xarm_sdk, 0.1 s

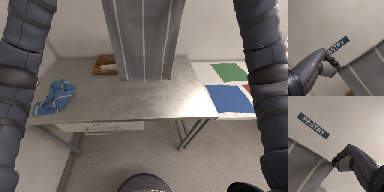R 712 -196 1397, 69 9 -71, 71 9 70, 0, tips 14 42 124, 21 50 126, 6 49 127, -12 47 122, -27 49 109. L 716 124 1397, 69 -11 -71, -70 11 -70, 0, tips 13 -39 124, 21 -49 125, 5 -50 126, -12 -47 122, -28 -49 109. Base. Head -3 49. Camera 128 -4 1438, 66 -3 -75, -5 -100 0
right.set_servo_cartesian([712.4, -196.4, 1397.0, 135.6, -0.1, 97.0])
right.set_gripper_position(0)
right.move_thumb(14.5, 42.1, 124.4)
right.move_index(21.4, 50.0, 125.6)
right.move_middle(5.6, 48.6, 126.7)
right.move_ring(-12.4, 47.3, 121.8)
right.move_little(-27.1, 49.0, 109.2)
left.set_servo_cartesian([715.6, 123.8, 1396.7, -135.4, 0.0, -98.8])
left.set_gripper_position(0)
left.move_thumb(13.4, -38.9, 124.2)
left.move_index(20.9, -48.6, 125.1)
left.move_middle(5.1, -49.5, 125.9)
left.move_ring(-12.4, -46.8, 121.9)
left.move_little(-28.0, -49.1, 109.3)
base.move(0.0, 0.0, 0.0)
head.move(-3.0, 48.8)

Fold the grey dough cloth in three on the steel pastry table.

right.set_servo_cartesian([706.4, -197.2, 1378.6, 136.4, -0.3, 97.0])
right.move_thumb(19.0, 72.0, 110.1)
right.move_index(19.1, 31.0, 116.9)
right.move_middle(4.7, 38.0, 120.5)
right.move_ring(-12.4, 47.4, 121.9)
right.move_little(-27.2, 48.9, 109.2)
left.set_servo_cartesian([709.7, 124.1, 1377.3, -136.3, 0.0, -98.8])
left.move_thumb(18.6, -68.8, 110.2)
left.move_index(19.0, -30.9, 117.1)
left.move_middle(5.0, -40.1, 120.6)
left.move_little(-27.9, -49.1, 109.3)
base.move(0.1, 0.0, 0.0)
